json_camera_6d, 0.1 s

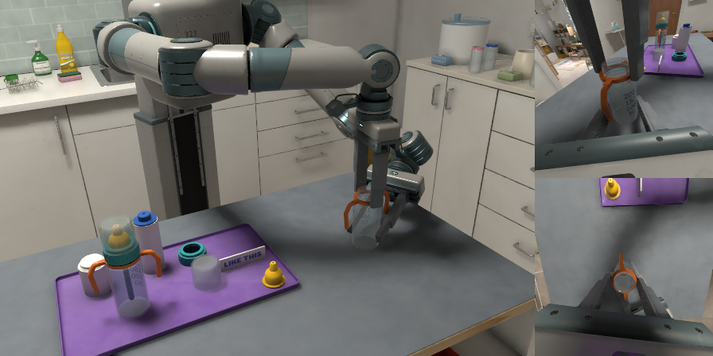R 205 32 936, 4 90 44, -27 -41 87, 62. L 208 111 974, -54 70 -46, -79 -23 57, 57. Base. Camera 563, -4 -90 -43
{"right": {"position": [0.205, 0.032, 0.936], "rotation": [-0.962, 0.154, -0.226, -0.270, -0.409, 0.871], "gripper": 0.062}, "left": {"position": [0.208, 0.111, 0.974], "rotation": [-0.291, -0.675, -0.678, -0.788, -0.233, 0.570], "gripper": 0.057}, "base": [0.000, 0.000, 0.000]}

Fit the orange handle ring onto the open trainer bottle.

{"right": {"position": [0.205, 0.032, 0.936], "rotation": [-0.962, 0.154, -0.226, -0.270, -0.409, 0.872], "gripper": 0.073}, "left": {"position": [0.208, 0.112, 0.974], "rotation": [-0.291, -0.675, -0.678, -0.788, -0.233, 0.570], "gripper": 0.053}, "base": [0.000, 0.000, 0.000]}
